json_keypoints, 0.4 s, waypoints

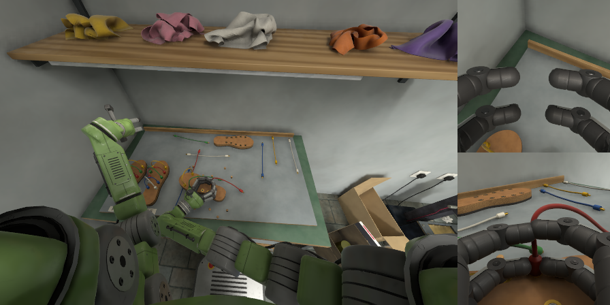R 446 106 69, 79 -61 -3, -61 -79 -1, 0, tips 16 -4 131, 18 4 131, -18 12 130, -18 -10 130. L 594 488 261, 74 35 -57, 43 -90 0, 22, tips 18 19 130, 18 -19 130, -18 -19 131, -18 18 130. Base. Camera 107 7 726, 62 4 -78, 6 -100 0
{"right": {"points": [350.9, 179.6, 73.1, 451.9, 114.1, 69.0, 439.6, 98.3, 68.8], "thumb": [16.1, -4.4, 130.6], "index": [18.4, 4.1, 131.4], "middle": [-18.4, 12.3, 130.1], "ring": [-18.4, -10.2, 130.4]}, "left": {"points": [505.5, 446.0, 329.9, 603.3, 468.8, 260.9, 585.4, 506.8, 260.9], "thumb": [18.0, 19.0, 130.5], "index": [18.4, -19.0, 130.3], "middle": [-18.4, -18.7, 130.8], "ring": [-18.4, 18.5, 130.4]}, "base": [0.0, 0.0, 0.000]}

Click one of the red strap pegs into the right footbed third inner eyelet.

{"right": {"points": [347.1, 181.7, 70.0, 448.1, 116.2, 66.1, 435.5, 100.0, 66.2], "thumb": [18.8, 21.6, 105.7], "index": [18.4, -32.8, 89.4], "middle": [-18.4, -23.0, 95.0], "ring": [-18.4, 25.6, 94.1]}, "left": {"points": [506.0, 446.4, 329.4, 603.9, 469.1, 260.4, 585.9, 507.2, 260.4], "index": [18.4, -19.3, 130.2], "middle": [-18.4, -18.9, 130.7], "ring": [-18.4, 18.9, 130.4]}, "base": [0.0, 0.1, 0.000]}
